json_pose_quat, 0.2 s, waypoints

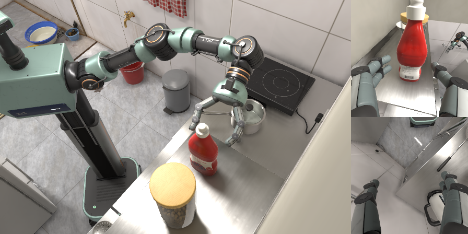R 657 -236 1213, 0 0 -100, 0 100 0, 126, tips 0 -75 146, 12 74 147, -12 74 147. L 494 625 1633, 75 -53 -39, -58 -81 0, 84, tips 0 54 145, 12 -47 147, -12 -47 147. Camera 874 531 2272, -57 1 -82, 11 99 -7
{"right": {"position": [0.657, -0.236, 1.213], "rotation": [0.002, 0.000, -1.000, 0.001], "gripper": 0.126, "thumb": [0.000, -0.075, 0.146], "index": [0.012, 0.074, 0.147], "middle": [-0.012, 0.074, 0.147]}, "left": {"position": [0.494, 0.625, 1.633], "rotation": [0.167, 0.795, -0.254, 0.525], "gripper": 0.084, "thumb": [0.000, 0.054, 0.145], "index": [0.012, -0.047, 0.147], "middle": [-0.012, -0.047, 0.147]}}

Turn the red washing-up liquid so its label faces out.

{"right": {"position": [0.657, -0.236, 1.214], "rotation": [0.001, 0.000, -1.000, 0.000]}, "left": {"position": [0.473, 0.634, 1.647], "rotation": [0.149, 0.805, -0.226, 0.527], "gripper": 0.107, "thumb": [0.000, 0.062, 0.145], "index": [0.012, -0.062, 0.147], "middle": [-0.012, -0.061, 0.147]}}
